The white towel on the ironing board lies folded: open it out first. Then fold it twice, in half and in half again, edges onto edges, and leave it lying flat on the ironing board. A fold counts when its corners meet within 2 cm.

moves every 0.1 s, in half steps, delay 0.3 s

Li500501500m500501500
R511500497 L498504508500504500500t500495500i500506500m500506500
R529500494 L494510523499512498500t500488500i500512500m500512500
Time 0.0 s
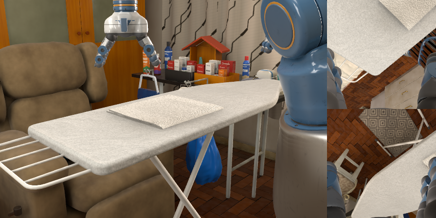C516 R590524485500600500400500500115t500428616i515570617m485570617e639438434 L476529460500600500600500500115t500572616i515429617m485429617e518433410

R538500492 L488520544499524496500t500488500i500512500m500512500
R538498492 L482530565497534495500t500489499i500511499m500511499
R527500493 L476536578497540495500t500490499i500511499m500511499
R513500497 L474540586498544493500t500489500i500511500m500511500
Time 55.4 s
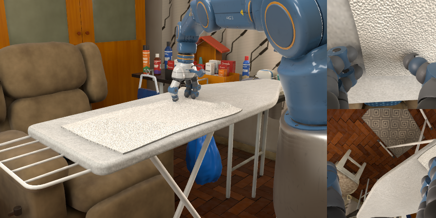C516 R599524484500600500400500500115t500428616i515570617m485570617e644435432 L516571537494600502430497428055t500539616i516461617m485463618e534500462

L494506492t500495500m500505500
L494506492t500495500i500506500m500506500
L495506495t500495500i500506500m500506500
L495506495t500495500i500506500m500506500
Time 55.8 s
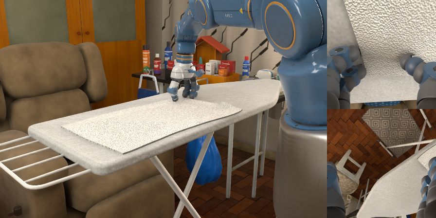C516 R599524484500600500400500500115t500428616i515570617m485570617e644435432 L515571536494600502430497428047t500535616i516464618m485468618e533498462

L493506494t500495500i500506500m500506500
L493506494t500495500i500506500m500506500
L495506495t500495500i500506500m500506500
L495506495t500495500i500506499m500506499
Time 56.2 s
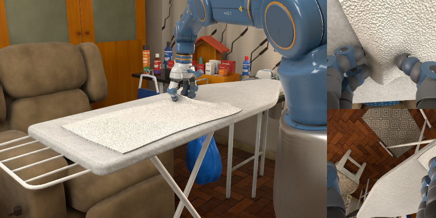C516 R599524484500600500400500500115t500428616i515570617m485570617e644435432 L514571535494600502430497428037t500531616i516469618m485473618e532496461

L495506495t500495500i500506499m500506499
L495506495t500495500i500506500m500506500
L495506495t500496500m500505500
L495506495t500496500i500505500m500505500
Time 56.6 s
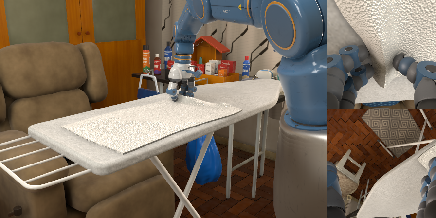C516 R599524484500600500400500500115t500428616i515570617m485570617e644435432 L513571534494600502430497428027t500526616i516474618m485479618e531494461

L495506495t500496500i500506499m500507502
Lt500496501i500506500m500507503
L499502498t500496501i500505500m500508501
L497502497t500498500i500505500m500502499
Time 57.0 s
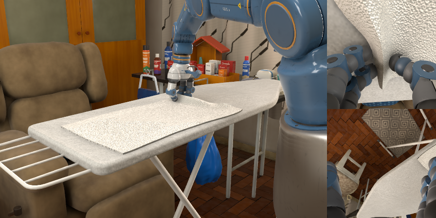C516 R599524484500600500400500500115t500428616i515570617m485570617e644435432 L512571533493600501430496428016t500520615i516480618m485484618e530493460

Lt500500499i500507503
Li500507502
Li500508500
Lt500498499i499502499m500501500
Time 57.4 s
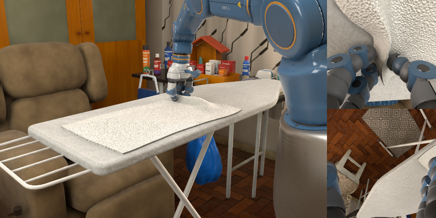C516 R599524484500600500400500500115t500428616i515570617m485570617e644435432 L512571533494600502430497428008t500518616i515485618m485490620e529491460

Lt500495498i500501497m500503499
Lt500492497i500502497m500505498
Lt500492496i500503496
Lt500494497m500504498
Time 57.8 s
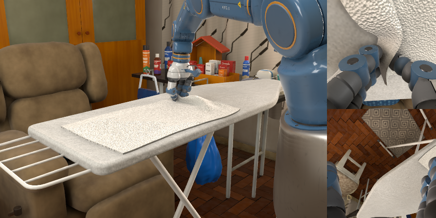C516 R599524484500600500400500500115t500428616i515570617m485570617e644435432 L512570533494600502430497428007t500520616i515492620m485489619e529491460

Li500502498
hold
L497492495
L494478492
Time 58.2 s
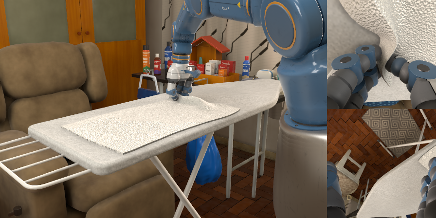C516 R599524484500600500400500500115t500428616i515570617m485570617e644435432 L512571533494600502430497428001t500515614i516492618m485492618e529492460

L487460488
L482446482
L474434474
L467428468499500498500
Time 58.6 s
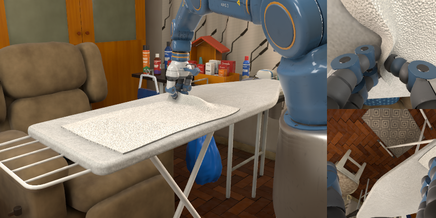C516 R599524484500600500400500500115t500428616i515570617m485570617e644435432 L511568532494600501430497429001t500515614i516491618m485492618e529489459

L460430464
L455434460
L450440455
L447446452499500498500
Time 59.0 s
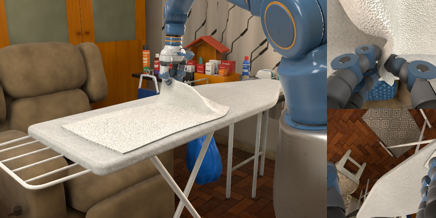C516 R599524484500600500400500500115t500428616i515570617m485570617e644435432 L504553526495600501430497429000t500515614i516491618m485492618e525476454

L444456449
L440464446
L439472443499500498500
L438480441
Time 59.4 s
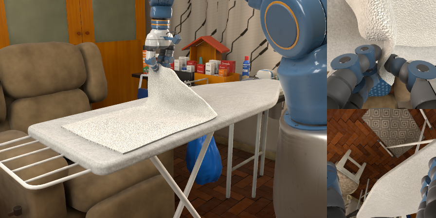C516 R599524484500600500400500500115t500428616i515570617m485570617e644435432 L493541516496600501430498429000t500515614i516491618m485492618e518464446

L436492440
L434502440501500498500
L435514442499500498500
L437524443
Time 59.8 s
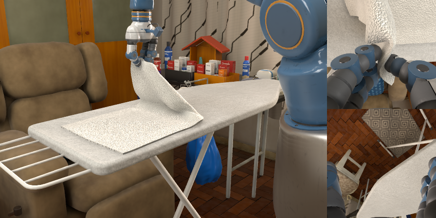C516 R599524484500600500400500500115t500428616i515570617m485570617e644435432 L480535503497600501430498429000t500515614i516491618m485492618e512457436

L440534446
L444540449501500498500
L448550450
L450558455
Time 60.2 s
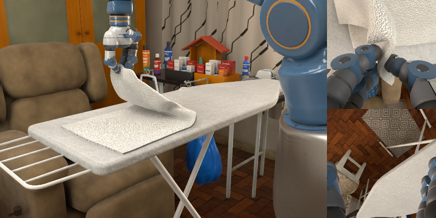C516 R599524484500600500400500500115t500428616i515570617m485570617e644435432 L467539491498600500430499429000t500515614i516491618m485492618e505456429

L457564461
L462568464500500500500
L469564470
L475558478501500498500
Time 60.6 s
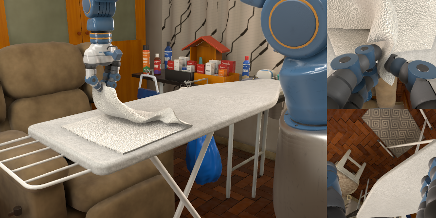C516 R599524484500600500400500500115t500428616i515570617m485570617e644435432 L454551479499600500430500429000t500515614i516491618m485492618e499461426

L483546485
L491532489
L497518495
hold
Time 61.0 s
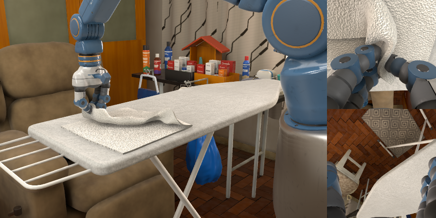C516 R599524484500600500400500500115t500428616i515570617m485570617e644435432 L448565473500600500430500429000t500514614i516491618m485492618e493469425

hold
L499500498
L497498497t500502500i500497500m500496500
L495498495t500514502i500482502m500480503
L495498495t500522502i500473500m500473501
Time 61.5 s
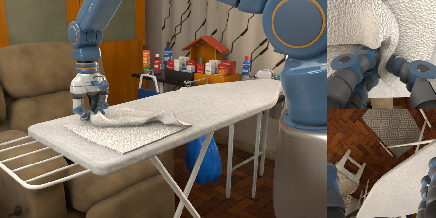C516 R599524484500600500400500500115t500428616i515570617m485570617e644435432 L447568472500600500430500429001t500515614i516491618m484492618e492472425

L495498495t500521501m500474500
L495496495t500517500i500484499
L495496495i500487499m500487498
L497496497t500505500
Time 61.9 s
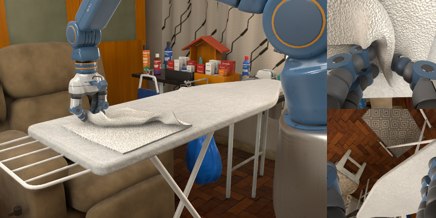C516 R599524484500600500400500500115t500428616i515570617m485570617e644435432 L446568471500600500430500429021t500524616i516481619m484481619e491472425

L497498497
L495498495
L495498495
L495496495
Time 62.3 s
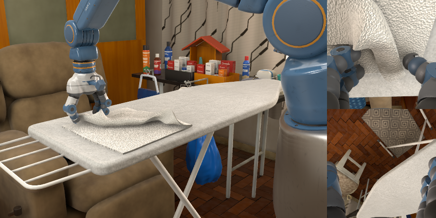C516 R599524484500600500400500500115t500428616i515570617m485570617e644435432 L445568470500600500430500429054t500540616i516463618m484463618e491472424

L495496495
L495494495
L497480497500494500500
L502460501500486500500
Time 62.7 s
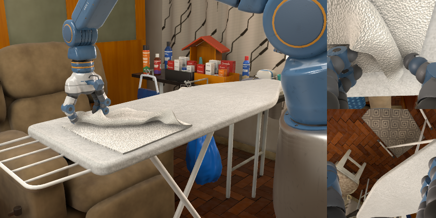C516 R599524484500600500400500500115t500428616i515570617m485570617e644435432 L444567469500600500430500429057t500541616i516460617m484461617e491471423

L517438507500474500500
L532426511498460499500
L549438518498436499500
L560460523498416499500
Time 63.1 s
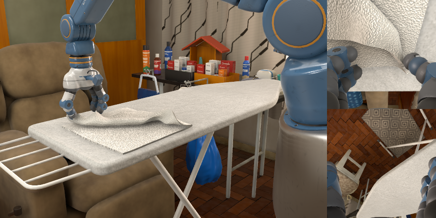C516 R599524484500600500400500500115t500428616i515570617m485570617e644435432 L444563469500600501434500425058t500541616i516460617m484461617e491469423

L571480528496406501500
L581490531496404499500
L583496532498404499500
L575500529498408501500
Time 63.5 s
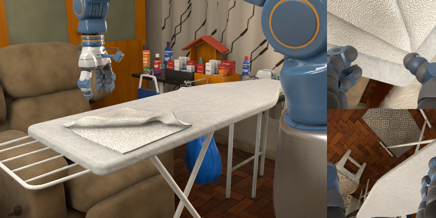C516 R599524484500600500400500500115t500428616i515570617m485570617e644435432 L454550473500600500474500403058t500541616i516460617m484461617e499458424

L564508524498422499500
L551516518498442499500
L532524511500468500500
L517530507500490500500
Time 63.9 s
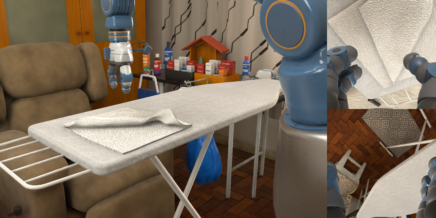C516 R599524484500600500400500500115t500428616i515570617m485570617e644435432 L471549480501600498545498411058t500541616i516460617m484461617e510452430

L508520502
L502506501
hold
hold
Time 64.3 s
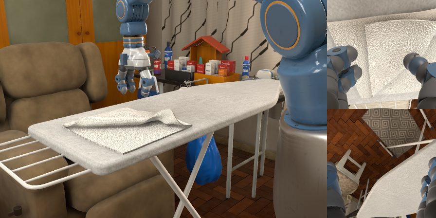C516 R599524484500600500400500500115t500428616i515570617m485570617e644435432 L479554483502600498568497426058t500541616i516460617m484461617e514453434

hold
L500512500
L498526499502502501500
L498536501
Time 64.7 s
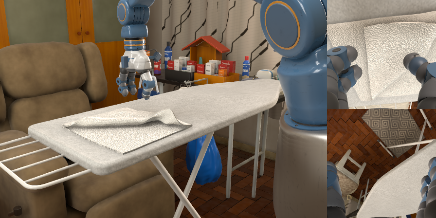C516 R599524484500600500400500500115t500428616i515570617m485570617e644435432 L479555483502600498567497426058t500541616i516460617m484461617e514454434

L498540501501502502500
L498536499
L501530498
L500524500
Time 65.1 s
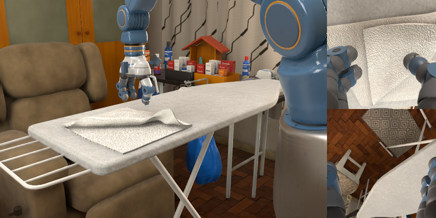C516 R599524484500600500400500500115t500428616i515570617m485570617e644435432 L479560484502600498567498426058t500541616i516460617m484461617e513456436

L500522500
hold
L501502498
hold
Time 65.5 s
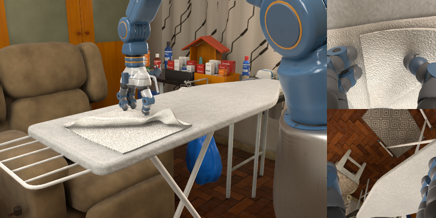C516 R599524484500600500400500500115t500428616i515570617m485570617e644435432 L479566484501600499566499425058t500541616i516460617m484461617e512460438

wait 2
L501502498t500495500i500505500m500505500
L504500495
L504500495t500495500
L503500497t500494500i500505500m500505500
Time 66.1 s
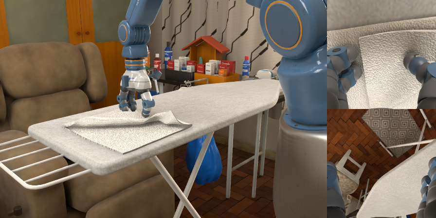C516 R599524484500600500400500500115t500428616i515570617m485570617e644435432 L479568484501600499566499425058t500541616i516460617m484461617e511461439

L504500495i500505500m500505500
L504500495t500494500i500505500
L504500495t500494500i500505500m500505500
L504500495t500494500i500505500m500505500
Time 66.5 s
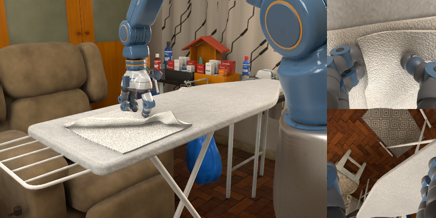C516 R599524484500600500400500500115t500428616i515570617m485570617e644435432 L479569483501600499566499425049t500536616i516465617m484465617e512461439

L503500497t500494500i500505500
L503500497t500494499i500505500m500505500
L504502495t500493499i500505500m500505500
L504502495t500494499i500505500m500505500
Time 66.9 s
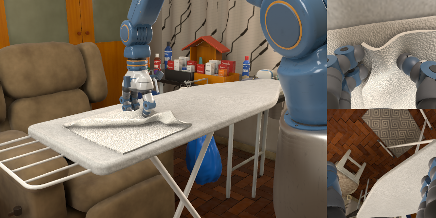C516 R599524484500600500400500500115t500428616i515570617m485570617e644435432 L480568482501600499566499425038t500531616i516470617m484470617e512459438

L504500495t500494500i500505500m500505500
L504500495t500495500i500506500m500505500
Lt500495500i500506500m500505500
L503500497t500494500i500506500m500506500
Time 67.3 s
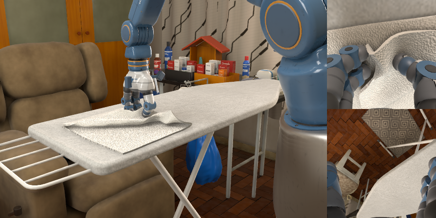C516 R599524484500600500400500500115t500428616i515570617m485570617e644435432 L481569481501600499566499425028t500525616i516475618m484474617e512459438

L504500495t500494500i500506500m500506500
L504500495t500494499i500506499m500506499
L504500495t500493499i500508502m500507499
L504500495t500493499i500507502m500507501
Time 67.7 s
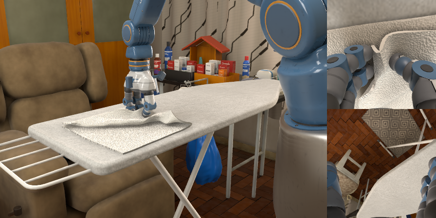C516 R599524484500600500400500500115t500428616i515570617m485570617e644435432 L482568480501600499566499425018t500521617i516481618m484479618e512458437

Li500508500m500508502
L501496498t500494499i500508498m501509501
Lt500498499m501507499
Lm500504497
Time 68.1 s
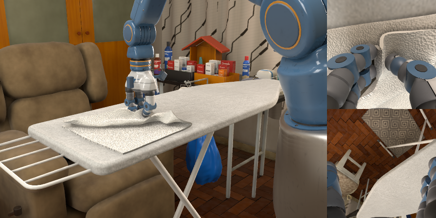C516 R599524484500600500400500500115t500428616i515570617m485570617e644435432 L483568479501600499566499425008t500515617i516486621m484483619e513457437

Lt500498498
hold
hold
L500500500t500497499i500501500m501504499
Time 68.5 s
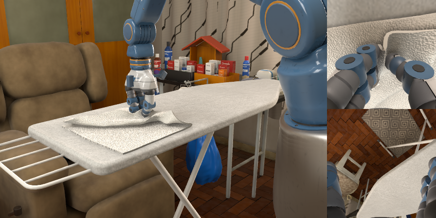C516 R599524484500600500400500500115t500428616i515570617m485570617e644435432 L483567479500600499566499425005t500516618i516490620m485486622e513456436

Lt500494497i500503499m501506498
Lt500492496i500505498m500509497
Lt500491495i500506497m500509496
hold
Li500506497
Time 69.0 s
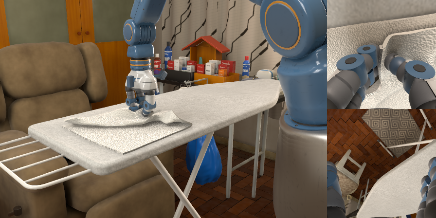C516 R599524484500600500400500500115t500428616i515570617m485570617e644435432 L483568479501600499566499425004t500515617i515490621m484486621e513457437

L501498498
L501488496500504500500
L500476494500508500500
L499462487501512498500
L500450479501520498500
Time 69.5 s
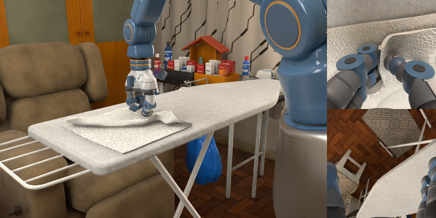C516 R599524484500600500400500500115t500428616i515570617m485570617e644435432 L483567479501600499566499425003t500514617i515490620m484487620e513457436

L499442466500532500500
L499438458500542500500
L500444450500550500500
L501458446500556500500
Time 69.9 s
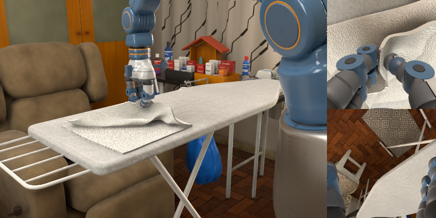C516 R599524484500600500400500500115t500428616i515570617m485570617e644435432 L483558475501600499556499417003t500514617i515490620m484488620e513451431

L499474446500558500500
L499486446500558500500
L499498446500556500500
L499512444501556498500
